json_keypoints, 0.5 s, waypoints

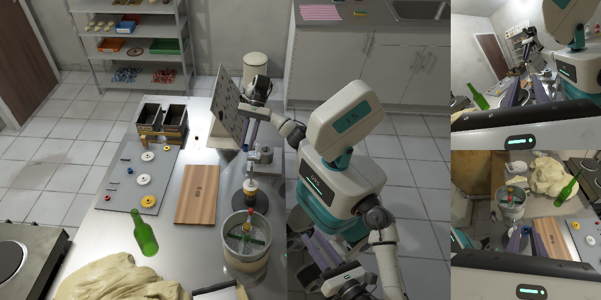R 341 -217 310, 52 46 -72, 66 -75 1, 24. L 361 230 328, -5 -100 -7, -98 6 -18, 32. Base. Camera 781 549 1210, -29 -63 -72, -90 44 -3
{"right": {"points": [278.8, -271.6, 396.9, 326.9, -200.3, 310.3, 355.9, -233.0, 310.6]}, "left": {"points": [367.7, 349.1, 336.3, 335.9, 231.2, 323.3, 386.7, 227.9, 332.4]}, "base": [0.0, 0.0, 0.000]}

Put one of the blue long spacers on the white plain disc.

{"right": {"points": [269.7, -245.7, 398.9, 317.3, -176.5, 312.6, 332.3, -189.7, 312.6]}, "left": {"points": [367.3, 349.3, 336.3, 335.9, 231.3, 323.4, 386.7, 228.1, 332.5]}}
